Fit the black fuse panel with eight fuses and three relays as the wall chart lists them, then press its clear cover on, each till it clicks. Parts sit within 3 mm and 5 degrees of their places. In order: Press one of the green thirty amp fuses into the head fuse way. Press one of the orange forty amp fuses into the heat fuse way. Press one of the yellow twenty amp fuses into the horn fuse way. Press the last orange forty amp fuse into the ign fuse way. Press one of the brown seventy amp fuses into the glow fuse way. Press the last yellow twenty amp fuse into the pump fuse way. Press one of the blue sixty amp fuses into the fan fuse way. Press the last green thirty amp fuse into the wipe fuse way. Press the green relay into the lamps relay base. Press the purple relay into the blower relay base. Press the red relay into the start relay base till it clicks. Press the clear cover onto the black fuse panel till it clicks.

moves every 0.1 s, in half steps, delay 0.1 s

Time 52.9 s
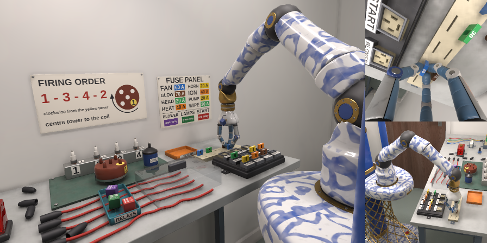C510 R547568469500600500445500583003t500488646i505505644m493506643e574463404

R500488500t500538469i464476455m537477457
R500466500t500535471i465477457m536478459
R502444496t500534472
R503426488502502498500t500534473
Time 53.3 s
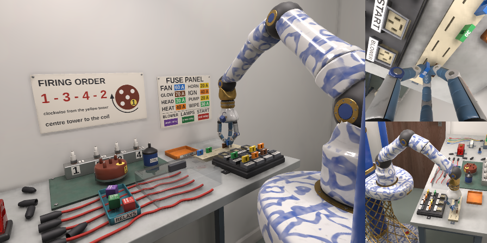C510 R547563469500600500445500583000t500490644i504506643m494505643e574462403

R505430466
R507448432502502500500
R511472409502504500500
R512488397502504500500
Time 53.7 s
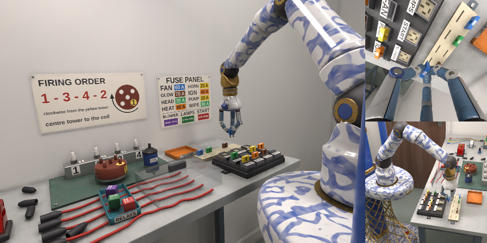C510 R548550456500600503446498584000t500490644i504506643m494505643e576449388

R510498394502502500500
R512504397502502500500
R511512411
R507524436500502500500
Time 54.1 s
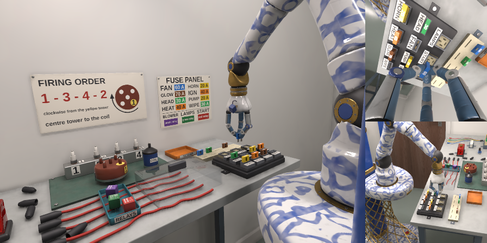C510 R550551435500600505448496585000t500490644i504506643m494505643e577440372

R503530464
R501528484
R500520496
R500514500
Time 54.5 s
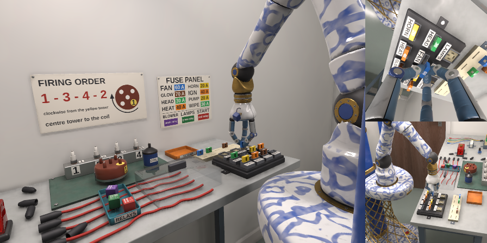C510 R551557430500600505448496585000t500490644i504506643m494505643e577440372

R500508500
hold
hold
hold
R500500500500492500500
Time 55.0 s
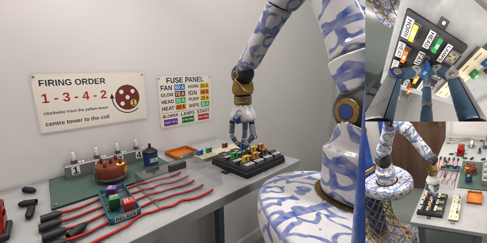C510 R551558430500600505448496585000t500490644i504506643m494505643e577440373

R498500498500484500500
R498504498
R500508500
R500514500
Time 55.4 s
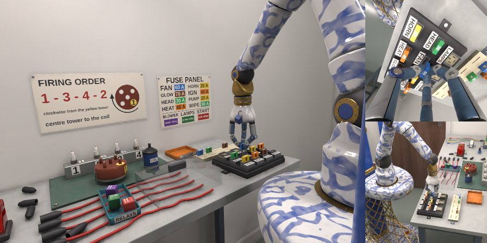C510 R550559430500600505442496581000t500490644i504506643m494505643e577440374

R500516500
R500516500
R500516500
R500520500e503506514
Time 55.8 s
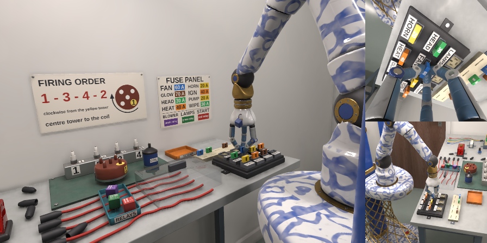C510 R551562430500600505442496582000t500490644i504506643m494505643e576441376

R500520500e503508516
R500524500
R500526500500498500500
R500526500
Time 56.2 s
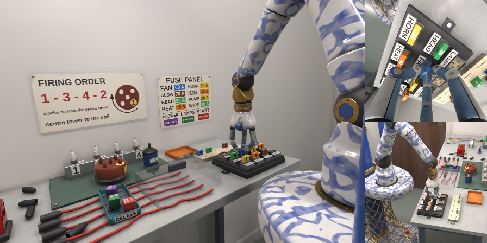C510 R551564430500600505442496581000t500491643i504506643m495506643e577442378

hold
hold
R498514502t500518489i479485482m521486483
R498506502t500499500i499500500m501500500
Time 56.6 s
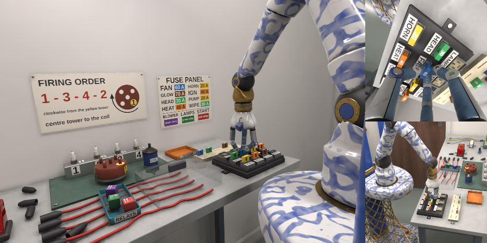C510 R551564430500600505442496581001t500491643i504507643m494506643e577442377

R500504500i501500500m500501500
Rt500499500i501501500m499501500
R500504500t500500499i501501500
R500500500t500499499i502501500m499501499
R500484500t500498499i503501500
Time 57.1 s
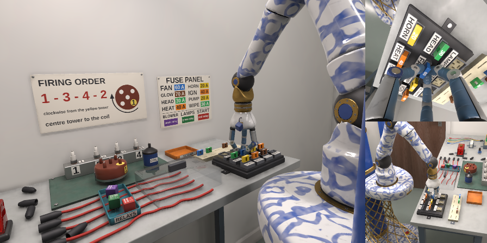C510 R551564430500600505442496581006t500488644i505508643m492508644e577442377

R498464502
R491446511500502500500t500499499
R478444526498502500500i502500501m499500501
R456462551t500498502i506501502m496501502
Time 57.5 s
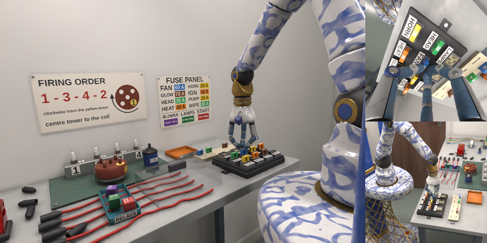C510 R549555431500600505442496582010t500486643i508509643m491509643e577440373

R438482572496502500500t500497503i507501503m494501503
R428496583t500496503i507501502m494501502
R425500585498502500500t500497502m495501502
R428506583498502500500i503500501
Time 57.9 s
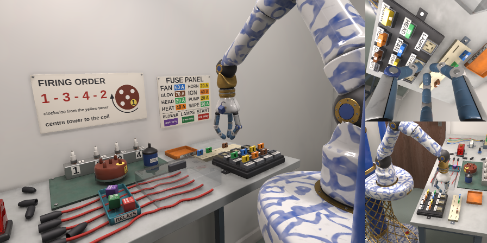C510 R536552446500600502443499582019t500482646i514510646m486510646e571449387

R432514577t500498501
R449534558500502502500
R467550536500502502500t500499500i501500500m499500500
R487554517
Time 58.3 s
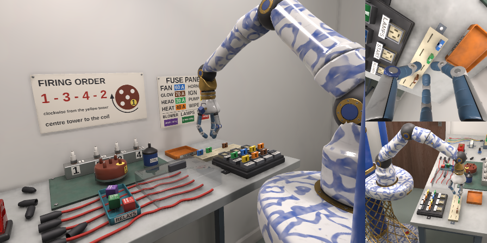C510 R524556460500600500444501583023t500480647i516510647m484510646e564461400

R496548506
R500538500
R502530498
R502520498
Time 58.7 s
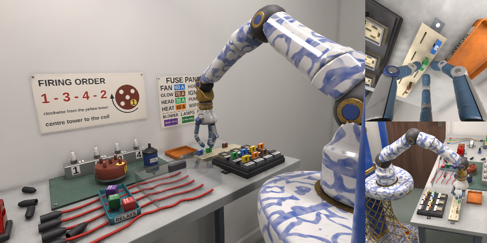C510 R522566462500600500445500583024t500480647i517510647m483510646e562465402

R500510500
R500504500
hold
hold
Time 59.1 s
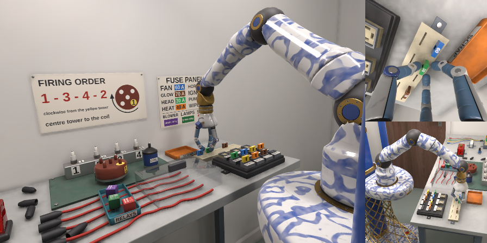C510 R523568462500600500445500583024t500480647i517510647m483510646e562465403

hold
Rt500505500i496498500m504498500
hold
Rt500505500i496498500m504497500
Rt500505500i496497500m504497500
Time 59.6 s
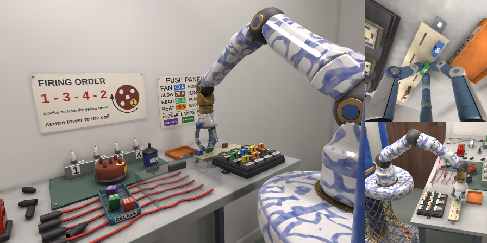C510 R523568462500600500445500583017t500484647i514508647m486509647e562465403

Rt500505500i496497500m504497500
Rt500500499i495497500m504497500
Rt500499499i495497499m505497499
Ri494496499m506496499
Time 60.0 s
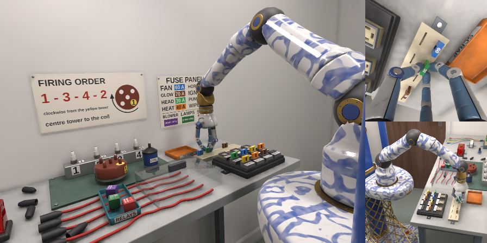C510 R523568462500600500445500583011t500484647i510507647m489507647e562465403

Ri494496499
Rm505497500
Ri498498499m502499499
Rt500517491i481488485m519488485
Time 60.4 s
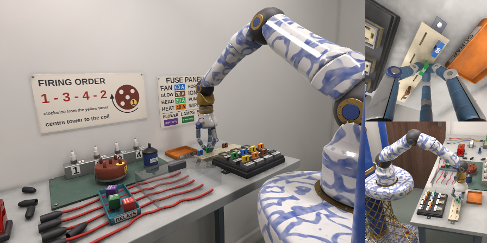C510 R523568462500600500445500583007t500483647i507505648m493505648e562465403

Rt500531480i466479465m534480465
Rt500539469i459476447m541476448
R500488500t500536471i460477450m539477451
R500466500t500535472m539477452
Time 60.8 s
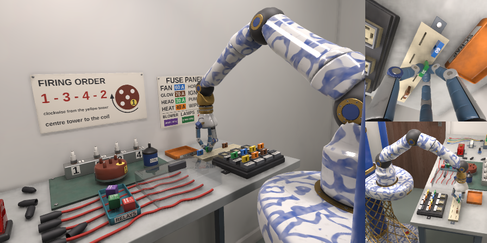C510 R522567462500600500445500583000t500488645i505503645m495503644e562465403

R506442496i461477451
R513424493
R533428484502502500500
R560450470
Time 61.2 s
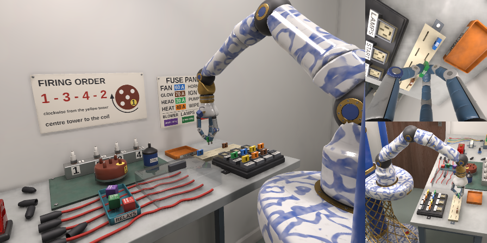C510 R526554460500600501445499584000t500488644i505503645m495503644e566457397

R583472458500502500500
R594488453500502500500
R598498451
R600500449500502498500
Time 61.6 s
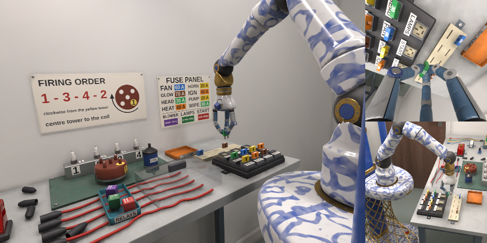C510 R542550452499600502446498584000t500488644i505503645m495503644e573449388

R600500451502502498500
R598498451
R596500451500502500500
R592504455
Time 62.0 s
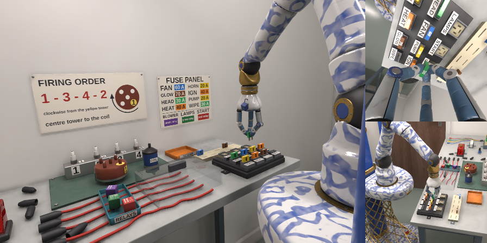C510 R566550440500600504447496585000t500488644i505503645m495503644e583440373

R575514462500502500500
R552524474500502498500
R529528484500502498500
R512526495
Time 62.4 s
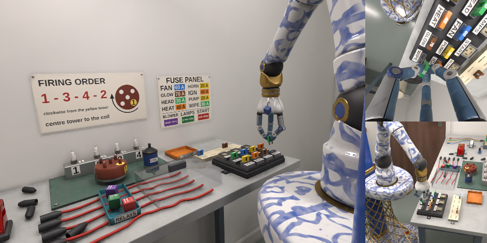C510 R578555434500600505448496585000t500488644i505503645m495503644e586439370

R502520498
R500514500
hold
R500502500
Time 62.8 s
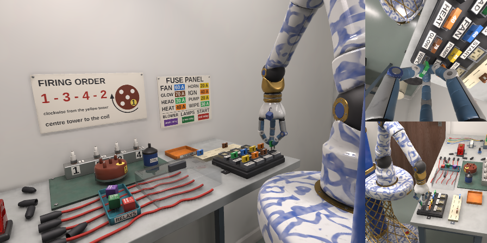C510 R578558434500600505448496586000t500488644i505503645m495503644e586440372

hold
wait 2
R500504500502498506500
R500508502503496510500
R500512502503498508500
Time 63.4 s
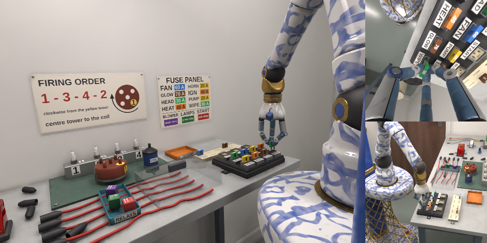C510 R578559434497600505448494585000t500488644i505503645m495503644e587440372

R500514500
R500516500
R500518500
R500522500
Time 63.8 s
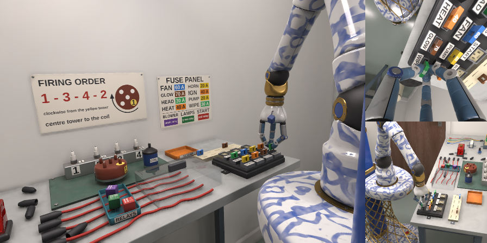C510 R578561434495600507447492585000t500488644i505504645m496504644e588441374

R500522500
R500526498t500533474
R500530498
R500526500
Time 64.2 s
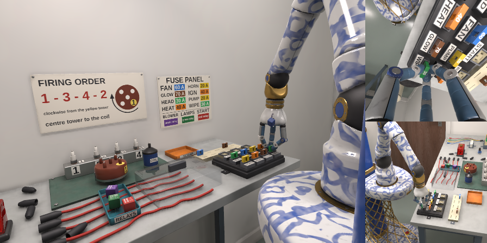C510 R578564435495600507448491585000t500489643i505504644m496504644e588441376

Ri461476452
hold
hold
R500514498t500518489i476485480m524485480
R500504498t500501500i499500500m501500500
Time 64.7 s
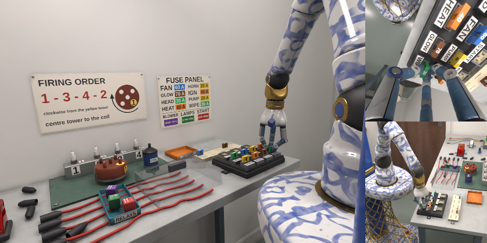C510 R578564435495600507447491585000t500489643i505504644m496504644e588441376

Rt500499500i501500500m499500500
R500504498t500499500i501500500m499500500
Rt500499499i501500499m499500499
R498500500t500499499i502500499m498500499
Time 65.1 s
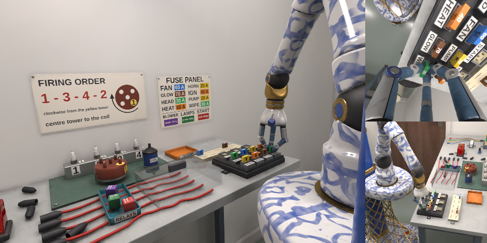C510 R578563434495600507447492585004t500486644i506505645m494506645e588441375

R500484500t500490501i512506501m489506501
R498460500t500480501i517508501m483508501
R490440495t500479502i517509502m482509502
R477434488500502500500t500490501i511506501m488505501
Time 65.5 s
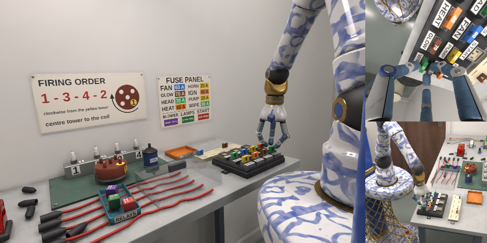C510 R577556434495600507448492585037t500468645i520512646m480512646e587439370

R448452474498504500500t500500501m495502501
R421474460498504500500t500506500
R407490453498504500500
R403498451498504500500t500503500
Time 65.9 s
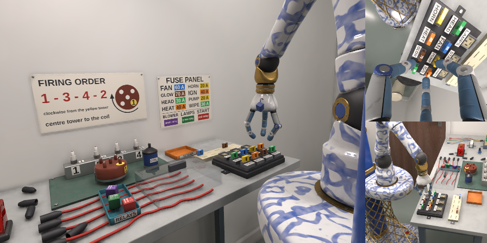C510 R562549426496600506450492586043t500470646i526515647m475514647e582436361

R401500450498506500500
R401502450498506500500
R401500450498504500500
R401500450498504500500
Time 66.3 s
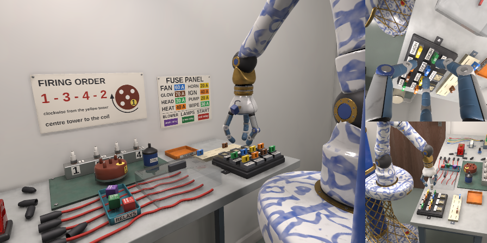C510 R541549416497600505453494588043t500471646i526515647m475514647e577436359

R399500450498504502500
R401500450498504502500
R401500450498504500500
R399500450498506500500e468512528
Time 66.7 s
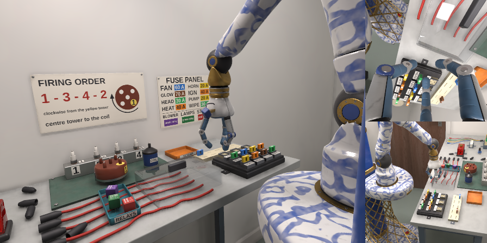C510 R520549405498600504456495590043t500471646i526515647m475514647e571437361

R399502450498506502500
R401502450498504502500
R401500450498504502500
R401500450498504500500
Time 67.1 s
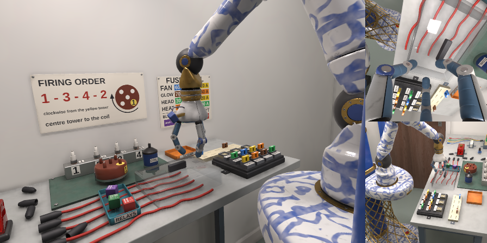C510 R501549395499600503459497591043t500471646i526515647m475514647e565439366

R399500450498504500500
R399500450498504502500
R399500450498506502500
R401500450
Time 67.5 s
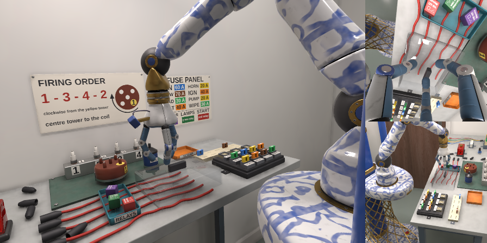C510 R480549384499600501462498593043t500471646i526515647m475514647e552445370

R401502450500504500500
R403504451500504500500
R413514455500504502500
R428526464500504502500
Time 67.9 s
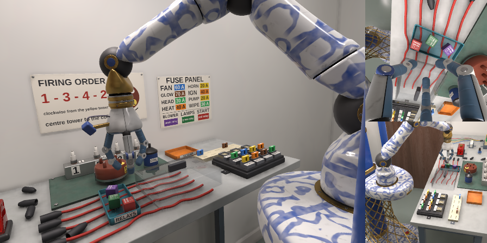C510 R457550372501600501466500594043t500471646i526515647m475514647e532457369

R457534479
R484538493498502502500
R500530500
R502520502
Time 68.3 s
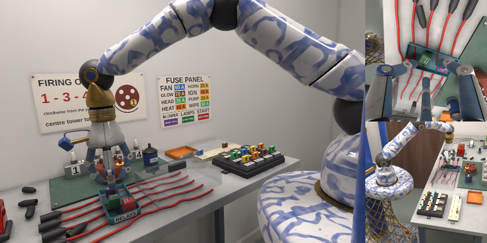C510 R451558370500600500468500595043t500471646i526515647m475514647e526462369

R500512500
R500506500
hold
hold
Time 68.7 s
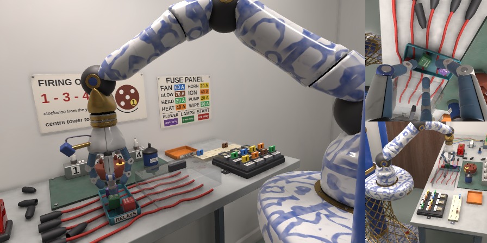C510 R451559370500600500468500595043t500471646i526515647m475514647e526463369

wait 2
R502518496
R502534494500502500500
R500536496e489516507
R500528498
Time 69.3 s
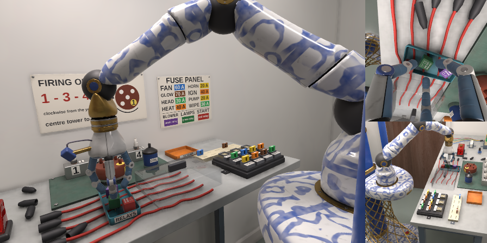C510 R452564369500600500469500595043t500471646i526515647m475514647e524465369

R502520500
R500512500
R500506500
hold
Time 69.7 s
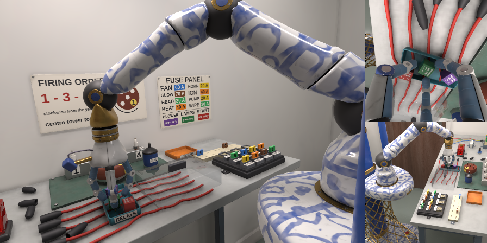C510 R452568369500600500469500595043t500471646i526515647m475514647e523466370

hold
hold
Rt500504500i496497500m505497500
hold
Rt500504500m505497500
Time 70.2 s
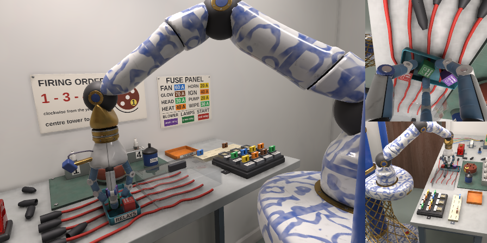C510 R452568369500600500469500595037t500474646i523513647m478513647e523466370

Rt500504501i496498500m505497500
Rt500504501i496498500m505497500
Rt500504500i496498500m505497500
Rt500506500i500501500m500500499
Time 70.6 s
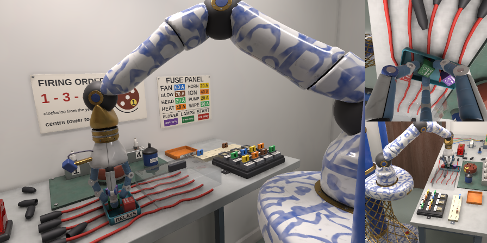C510 R452568369500600500469500595029t500478647i521512647m481510647e523466370

Rt500504500m500501499
Rt500508497i489494495m512494494
Rt500513493i478487489m522488489
Rt500518490i472483483m529484483
